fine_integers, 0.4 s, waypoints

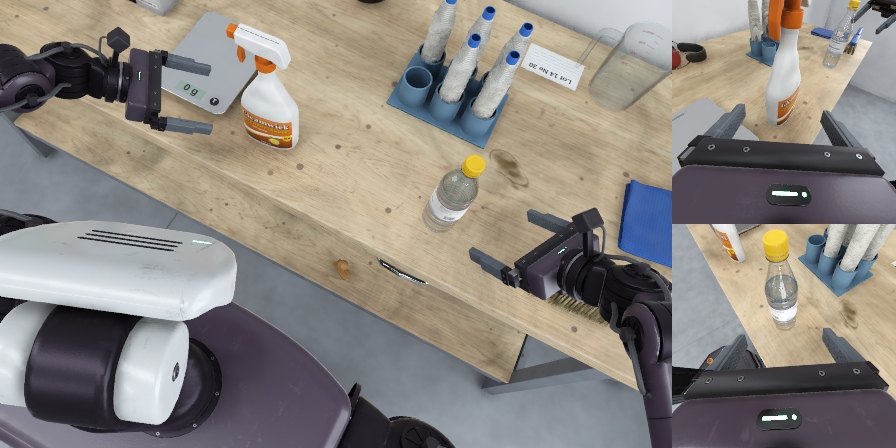R 458 -262 807, 36 65 -67, 87 -49 0, 110. L 451 285 787, 51 -76 -41, -83 -56 0, 110. Camera 76 -107 1508, 36 11 -93, 46 -89 7
45771,-26238,80701,-21963,-12866,-9788,10999,45113,28526,78659,20125,-10674,13038,10997

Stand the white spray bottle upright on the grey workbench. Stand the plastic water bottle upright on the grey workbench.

done
